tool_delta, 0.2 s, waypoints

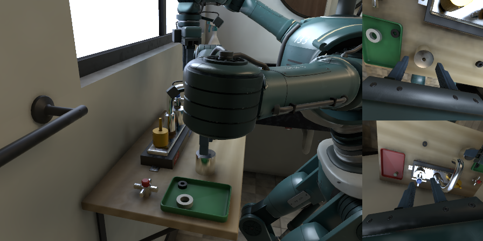R 22 167 805, 0 100 -1, 21 -1 -98, 36. L 67 311 599, 1 100 -1, 25 1 97, 64. Base. Camera 392, 0 38 92, 100 -1 0

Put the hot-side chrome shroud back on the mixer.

R526466520500501500500 L500503506499500500500 B500500500
